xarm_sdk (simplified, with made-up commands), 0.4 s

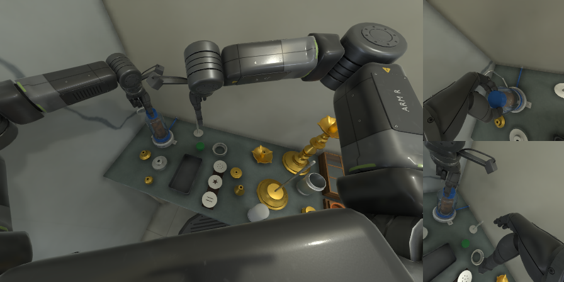R 433 -20 304, 0 0 -100, 100 0 0, 96, tips 15 -12 123, 21 106 124, 4 106 125, -13 107 122, -28 104 102. L 558 187 208, -20 -10 -97, -90 -37 22, 37, tips 16 -21 124, 24 -73 126, 6 -72 125, -10 -42 56, -22 -42 51. Base. Head -8 55. Camera 66 -9 640, 57 -9 -82, -15 -99 0
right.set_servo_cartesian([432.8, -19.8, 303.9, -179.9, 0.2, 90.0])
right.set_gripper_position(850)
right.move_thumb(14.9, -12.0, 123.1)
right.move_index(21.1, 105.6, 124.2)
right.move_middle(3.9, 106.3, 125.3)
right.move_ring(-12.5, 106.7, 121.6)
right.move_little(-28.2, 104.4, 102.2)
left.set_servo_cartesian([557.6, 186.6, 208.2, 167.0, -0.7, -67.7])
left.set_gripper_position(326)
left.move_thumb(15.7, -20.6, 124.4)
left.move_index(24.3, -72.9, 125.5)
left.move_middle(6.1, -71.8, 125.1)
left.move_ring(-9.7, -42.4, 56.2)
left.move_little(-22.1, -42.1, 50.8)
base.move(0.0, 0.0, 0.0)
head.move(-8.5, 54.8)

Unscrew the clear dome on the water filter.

right.set_servo_cartesian([433.0, -20.3, 303.9, -179.9, 0.1, 90.0])
left.set_servo_cartesian([555.6, 186.2, 209.0, 167.1, 0.0, -11.6])
left.set_gripper_position(193)
left.move_thumb(19.4, -37.2, 121.1)
left.move_index(23.0, -62.4, 123.3)
left.move_middle(6.4, -63.7, 122.9)
left.move_ring(-9.8, -42.5, 56.1)
left.move_little(-21.8, -42.1, 50.7)
base.move(-0.1, 0.0, 0.0)
head.move(-8.4, 54.7)
